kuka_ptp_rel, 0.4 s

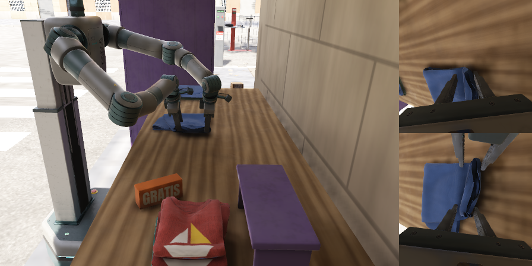R joints 58 38 -77 119 -117 69 78, 519 -55 49, 12 42 -90, 0 -91 -42, 50. L joints 81 -15 -108 42 86 -97 -120, 655 -55 47, -7 42 -91, 0 -91 -42, 51. Torso joints 736. Base. Camera 675 -1470 593, -4 92 -38, 100 4 1

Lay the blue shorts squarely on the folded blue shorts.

R: PTP_REL {A1 5.86, A2 -5.04, A3 -1.45, A4 1.05, A5 1.87, A6 11.19, A7 5.81}
L: PTP_REL {A1 3.54, A2 7.81, A3 3.29, A4 12.38, A5 3.08, A6 4.46, A7 3.54}
SET_torso({t1 1.0})
